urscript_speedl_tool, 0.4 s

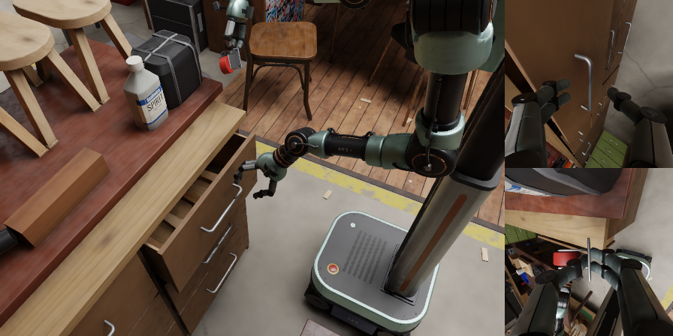R -87 648 1004, -22 84 -50, 33 55 77, 0, tips 0 -7 144, 12 8 146, -12 7 146. L -44 897 682, -63 78 -1, 70 55 -46, 54, tips 0 36 145, 12 -35 147, -12 -35 147. Camera 1096, -3 77 64, 100 4 0

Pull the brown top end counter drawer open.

speedl(in_tool([0.000, 0.000, 0.000, 0.00, 0.00, 0.00]), a=5) # right
rq_move(255) # right
set_thumb([0.000, -0.001, 0.003]) # right
set_index([0.000, 0.001, 0.003]) # right
set_middle([0.000, -0.004, -0.002]) # right
speedl(in_tool([0.002, 0.008, 0.015, -0.02, -0.05, -0.10]), a=5) # left
rq_move(145) # left
set_thumb([0.000, 0.000, 0.000]) # left
set_index([0.000, 0.000, 0.000]) # left
set_middle([0.000, 0.000, 0.000]) # left
